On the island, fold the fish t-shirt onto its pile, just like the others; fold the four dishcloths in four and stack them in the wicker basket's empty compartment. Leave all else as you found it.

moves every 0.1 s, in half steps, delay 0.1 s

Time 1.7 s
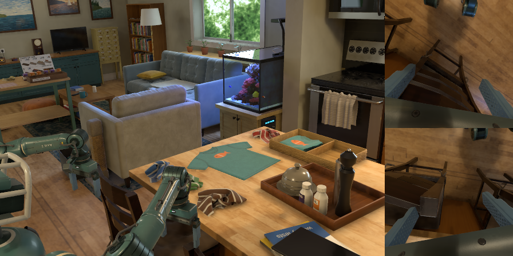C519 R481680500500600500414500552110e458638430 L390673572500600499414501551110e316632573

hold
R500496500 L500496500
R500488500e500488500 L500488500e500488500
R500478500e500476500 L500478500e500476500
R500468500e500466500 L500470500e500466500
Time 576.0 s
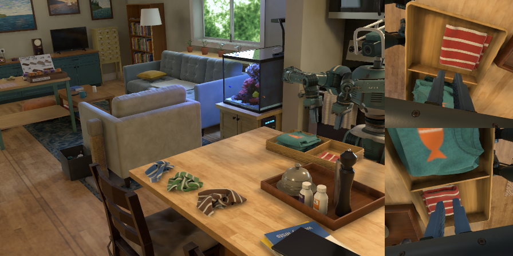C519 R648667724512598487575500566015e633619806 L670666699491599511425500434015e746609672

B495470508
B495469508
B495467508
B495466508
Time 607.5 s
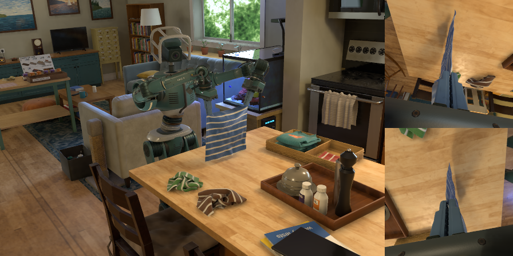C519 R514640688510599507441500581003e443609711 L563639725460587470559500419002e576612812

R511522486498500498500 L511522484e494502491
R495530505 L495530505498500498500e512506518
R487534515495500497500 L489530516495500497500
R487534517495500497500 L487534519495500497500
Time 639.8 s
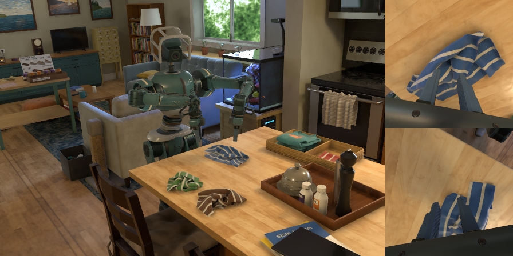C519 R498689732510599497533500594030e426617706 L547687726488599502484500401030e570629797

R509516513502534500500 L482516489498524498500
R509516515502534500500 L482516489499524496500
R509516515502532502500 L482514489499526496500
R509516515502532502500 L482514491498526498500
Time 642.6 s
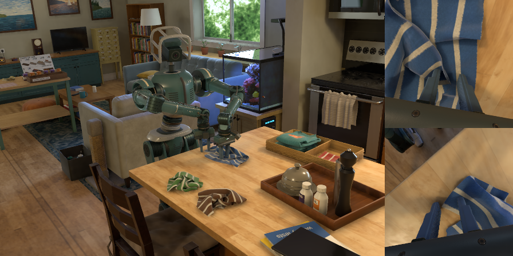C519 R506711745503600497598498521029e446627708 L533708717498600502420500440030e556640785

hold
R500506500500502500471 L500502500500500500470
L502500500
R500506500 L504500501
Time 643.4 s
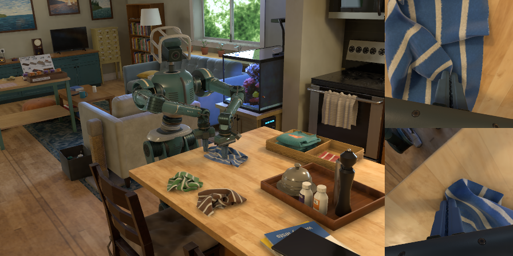C519 R507711745503600497598497520002e446628709 L534708718498600502420500440002e557640786

R504506499 L505500503
R504506501 L507500503
L504500501
hold
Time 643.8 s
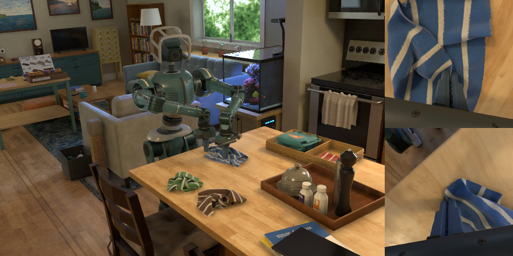C519 R507711745503600497598497520002e447628709 L534708718498600502420499440002e558640787

hold
R500490500496486499500 L502486502505498503500
R498474502489472496500 L504472501509494506500
R498462502487468494500e499464504 L504464499510490508500
R498462502487470496500e496466503 L502466500510490508500
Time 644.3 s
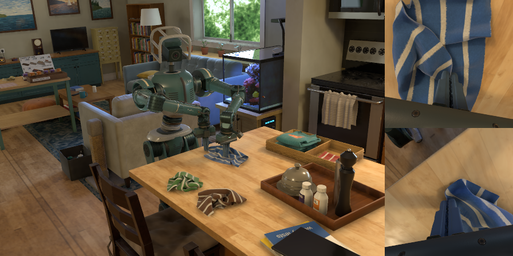C519 R507707745506600493594497533002e447623709 L535704718494600507422500438002e557638786

R498462502489470496500e495466505 L504466501510492508500
R498462502489470496500 L504466501510492508500e490482490
R498462502489470496500 L504466499510490508500
R499462504487468494500 L504466499510490508500
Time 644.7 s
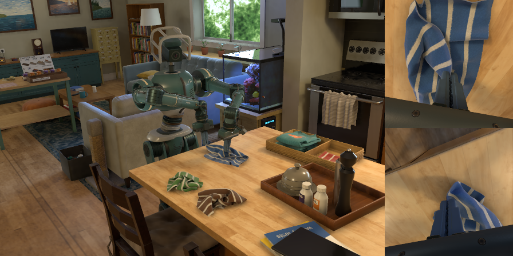C519 R507698746512598486584498554002e445616710 L536696718487598513426499432002e555635784

R499464504487468494500 L502468500510492508500
R500462500489470494500 L504466501510490508500
R494456491493472495500 L509458506508482509500
R487450484495472495500 L516450511505474507500
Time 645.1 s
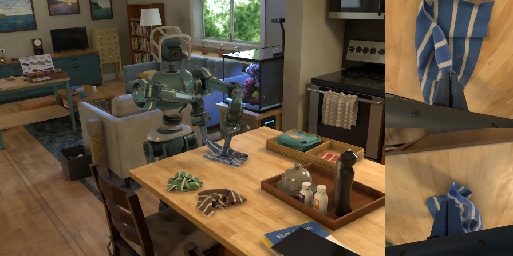C519 R507690746520596481569500573002e441610710 L537688718479596518432499427002e554633783

R486444480496470493500 L521446512505472507500
R486446478496470493500 L521444512505472507500
R484446479496472493500 L519446513504470507500
R486446478495472495500 L519448513504472507500e525474522
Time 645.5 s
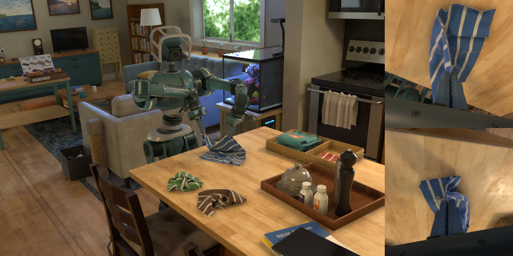C519 R504678742530594484551499586002e426607708 L541676721470594516449499414002e559629788

R486446478495470495500 L521446512505472507500
R486446478496470493500 L520446510505470507500
R484446481496472493500e438496506 L518446511504470507500
R486448480497472494500e444498507 L517446513504472507500
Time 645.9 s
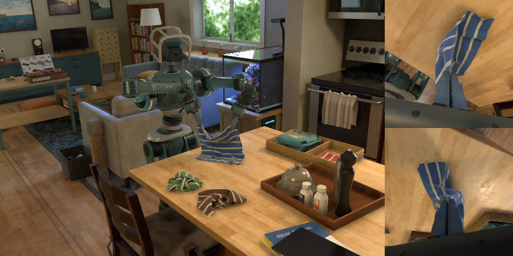C519 R500665737538592489530499595002e412606709 L545664724462592511470499404002e564623792

R495454474497470496500e456508503 L511454516501470506500
R502460467499468496500e467512500 L504460520501470504500
R504464467502468498500 L502464522501470504500
R504464467502468498500 L502464520499470504500
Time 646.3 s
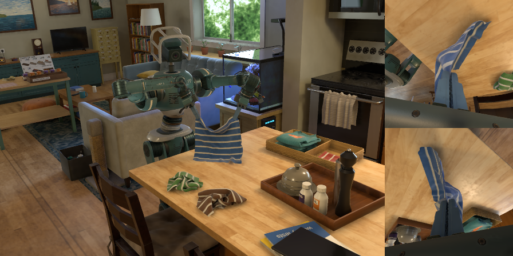C519 R499655731543590497508499600002e404608709 L547654728457590503493500400002e571620800

R504466467500468498500 L500462522499470504500
R504464467499470496500 L500462522501470504500e523478546
R504464467501470496500 L502464522498468502500e523478544
R504464467501468496500 L502462522498468502500e521482545
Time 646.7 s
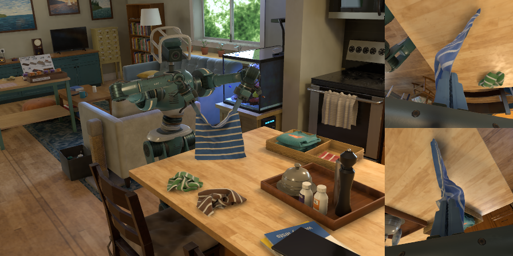C519 R500647723545589508484499599002e402611709 L547646732455589492517499401002e577616810

R504462467499468496500 L502462522499470504500
R504464467500468498500 L504464522501470504500
R504464467500468498500 L504464522501470504500
R502464467499468496500 L502464522499470504500
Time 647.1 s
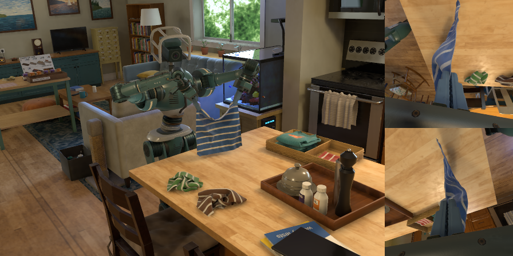C519 R501639715544588520461499592002e406611708 L548638737456588480540499408002e580613820

R502464467501470496500 L502462522499470504500
R502466469502472498500e528490499 L502464520499472504500
R502480479500482498500 L503478514500482502500
R501494494
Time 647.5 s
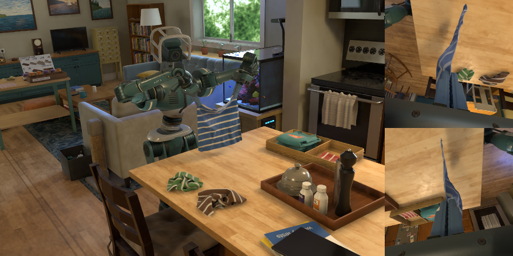C519 R501631708541587529442500582002e411610707 L548630742459586470558500419002e582610827

hold
hold
hold
hold
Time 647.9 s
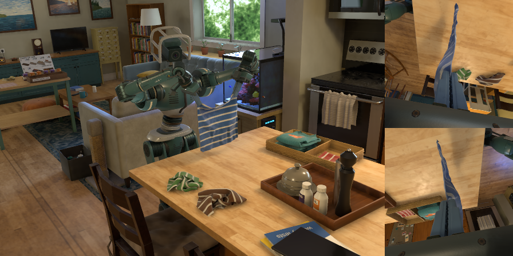C519 R501631708541587529441500581002e411610707 L548630742459587471559500419002e582610827

hold
hold
hold
hold
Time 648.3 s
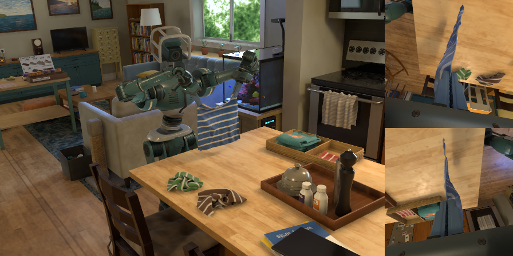C519 R501631708541587529441500581002e411610707 L548630742459587471559500419002e582610827

hold
hold
hold
hold
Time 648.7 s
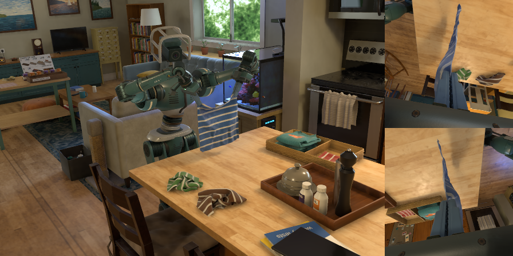C519 R501631708541587529441500581002e411610707 L548630742459587471559500419002e582610827

hold
hold
hold
hold
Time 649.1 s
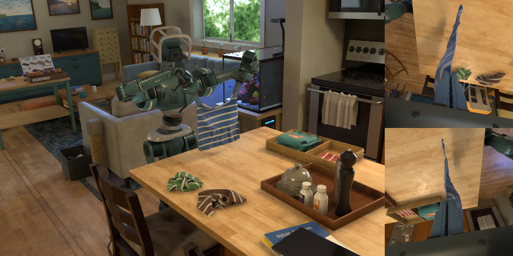C519 R501631708541587529441500581002e411610707 L548630742459587471559500419002e582610827

hold
hold
hold
hold
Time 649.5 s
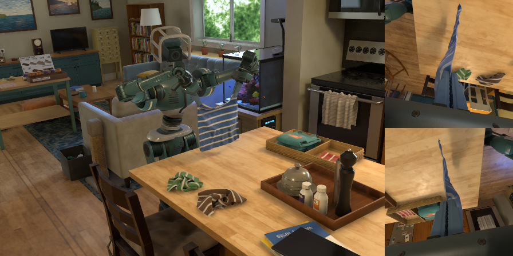C519 R501631708541587529441500581002e411610707 L548630742459587471559500419002e582610827

hold
hold
hold
hold
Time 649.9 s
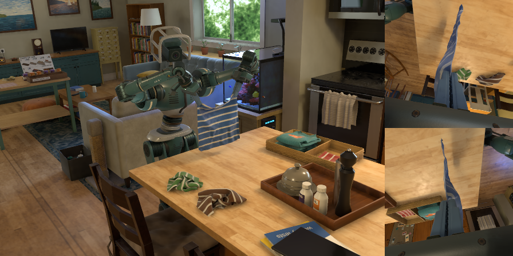C519 R501631708541587529441500581002e411610707 L548630742459587471559500419002e582610827

hold
hold
hold
hold
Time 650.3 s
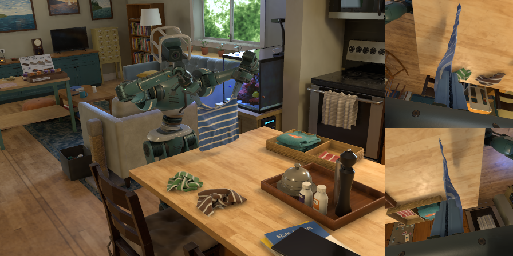C519 R501631708541587529441500581002e411610707 L548630742459587471559500419002e582610827

R502510489 L509510494
R506522478 L518522488
R508528476 L522528486
R509526476 L521526484
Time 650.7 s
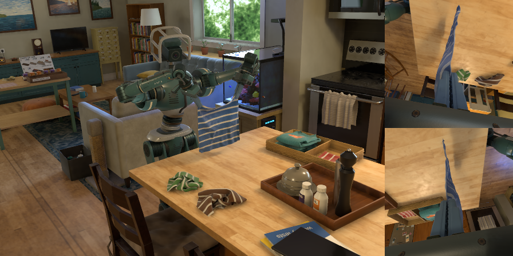C519 R502635704541587529441500581002e412612707 L551634740459586471559500419002e582612826

R517518470 L524520477
R524514465 L528514466e491500475
R529512460 L529514460
R531512459 L529512460
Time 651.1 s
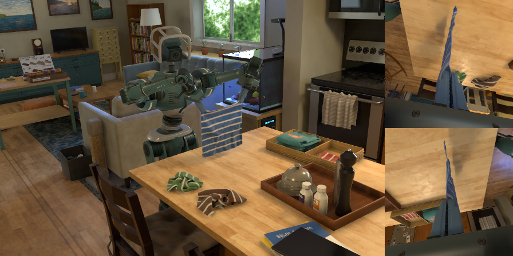C519 R507639697540587529441500581002e418614706 L557637733459586471559500419002e581613820

R529512462 L529512460
R529512462e544498504 L529512460
R529512460500500500500e550496504 L529514460
R528512464 L526514464
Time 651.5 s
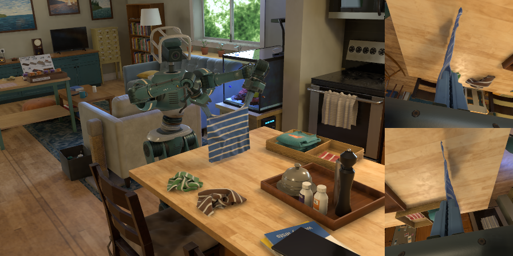C519 R514641688540587529441500581002e428614707 L564640724459586471559500419002e577615811

R513522485498500498500 L511522486498498498500
R495532507495500497500 L495530507497498496500
R487532515 L489532516495500497500
R485532517497500496500 L485532519495500497500e520510531
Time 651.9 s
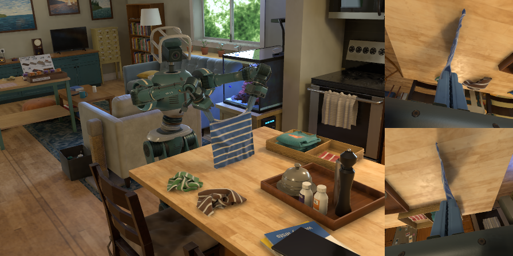C519 R514647687542587527441503581002e426617706 L564646724461587468559497419002e579618813

R484532522 L484532523498500498500e519508535
R479528529498500498500 L479526529498500498500e518508539
R476526531496500499500 L478524531498500498500
R476526531e457506500 L478524531498500498500
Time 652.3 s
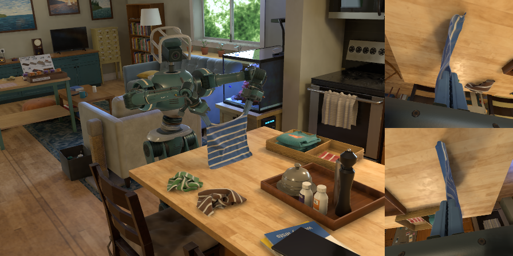C519 R510654693543587525441506581002e417621705 L560653730463587467559495420002e583620821

R478526531498500498500 L478526531498500498500
R478526531 L478526533498500498500
R476526531498500498500 L478524533498500498500
R477526529 L478524531498500498500
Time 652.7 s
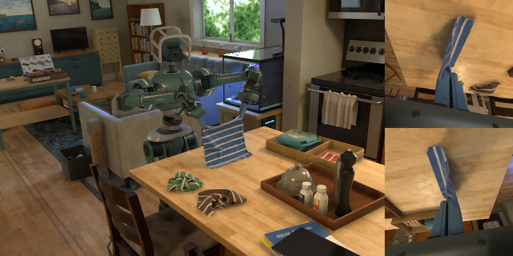C519 R505660700544586524442508581002e408623705 L555659737464586465559492420002e586622829

R478526531498498498500 L478526531498500498500
R478526531 L478526531498500498500
R478526531498500498500 L478524531498500498500
R477526529498500498500 L478524531498500498500
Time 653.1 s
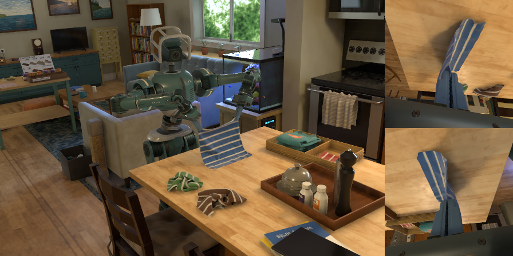C519 R500666707545586522441510580002e401625706 L549664744465586463559490420002e587625836

R476526531498500498500e471502508 L478526533e503502526
R476526531 L476526533
R476524531 L476522533498502498500
R476524531 L476524533
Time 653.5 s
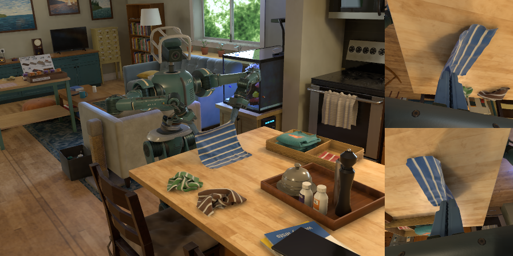C519 R494671715546586522442511580002e394627708 L544670751466586462559489420002e588626842

R476524533498500498500 L476524533
R474526534 L476524533
R474526534 L476524533498500500500
R476524531498498500500 L476524533498500498500
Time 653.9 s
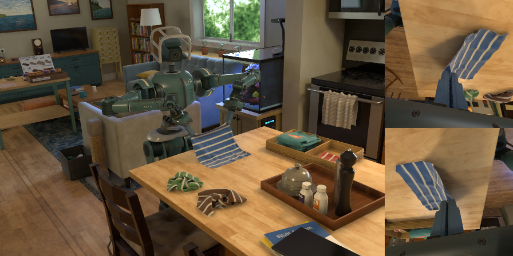C519 R489677722547586521442512580002e388629710 L539675759466586462559488420002e589628847

R476524531 L476524533
R476526531 L476524533
R476526533500500498500 L476524533e500500520
R478522531 L478522533498500498500
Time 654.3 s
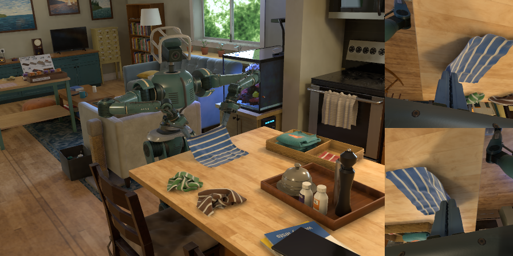C519 R483682729547586520441514580002e383631712 L533681766466586461559487420002e589630852

R485514519 L485512519
hold
hold
hold
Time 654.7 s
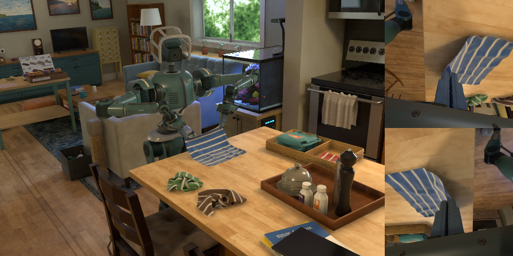C519 R482684732547586520441514580002e381632713 L531683768467586461559486420002e589630853

R500498500498500500500
hold
R500500500
hold
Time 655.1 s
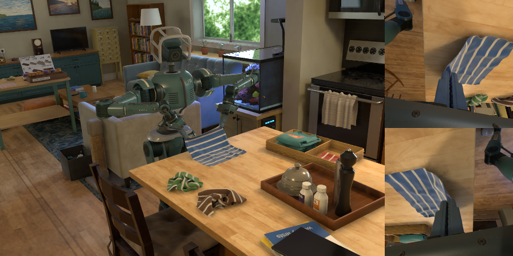C519 R482684732547586520441514580002e381632713 L531683768467586461558486420002e589630853

R503500495502500502500 L504500497502498502500
R514500487507498505500 L513500491507498505500
R523500481509498506500e531492484 L519502484509498506500
R524500479510498508500e533492483 L521502482510498508500
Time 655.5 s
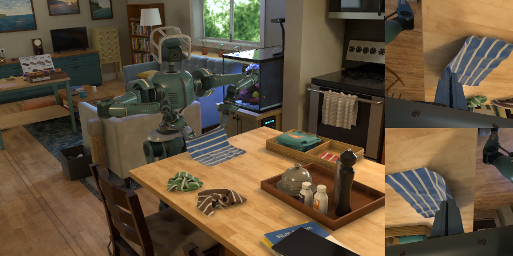C519 R484684729545586524441509580002e385631711 L534683766465586464560491420002e589630852

R522502477512498508500e536496485 L521502482512498508500
R524502475512498508500 L522502475512498508500
R523502471512498510500 L523504471512498510500
R523504471512500510500 L523508471514500509500
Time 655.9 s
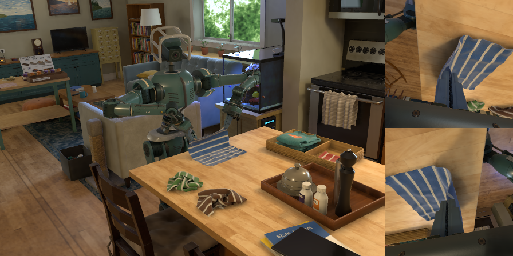C519 R489685724538587532439497579002e393631708 L538683761459587471561502421002e589630846

R523506473512500508500 L521508471512500510500
R520510476510500508500 L518510476510498508500
R516514478510500508500 L518514478509498506500
R517514480509500506500 L516516478509500506500
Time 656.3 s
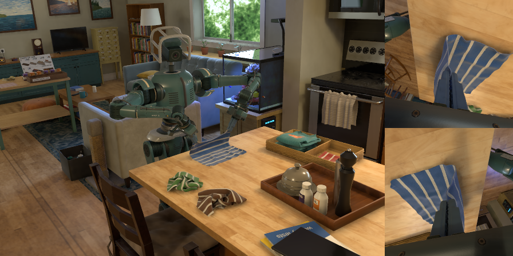C519 R494687718533586539440487579002e402632705 L543685756453586478561513422002e588632839

R517514480509500506500 L515516481509500506500
R516514478510500508500 L517514480509500506500
R514516479510500508500 L517516480510500508500
R515518481509500506500 L515520481510500508500
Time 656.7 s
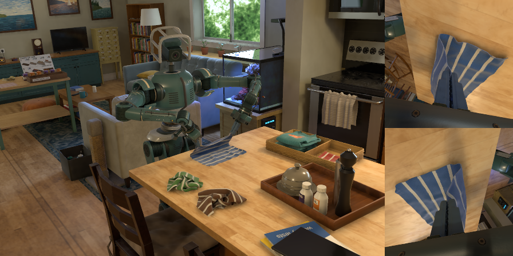C519 R497690713528585546441478577002e409635704 L546689751448584485559522423002e587635833

R515520481509500506500 L514520479509500506500
R517520480510500508500e536504499 L514520479509500506500
R517520480510502508500 L515520481509500506500
R515520481507500507500 L515522483509500506500
